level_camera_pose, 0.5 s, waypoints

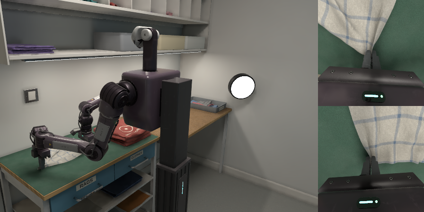R -443 701 1368, -6 100 5, -77 -8 64, 2. L -624 702 1155, -7 100 4, 78 8 -62, 2. Base. Camera 1517, 1 28 96, 100 -3 0
R389675592494600505423492564002 L344676539493600504578508438002 B500500500

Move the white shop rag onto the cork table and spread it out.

R391633591494600505423492564002 L345633538493600505578508438001
